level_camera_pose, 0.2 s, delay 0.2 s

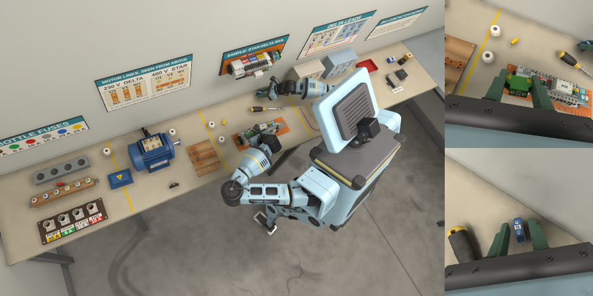R 455 1529 1062, -67 71 20, 28 -1 96, 33. L 344 1387 701, -34 73 59, 85 -2 53, 41. Base. Camera 1560, 13 91 40, 99 -14 0
R614882515433571520528499596033 L586847425466573559585498553041 B500500500

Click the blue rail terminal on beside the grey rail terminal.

R614882515432571521528499596000 L586847425466573559585497553031
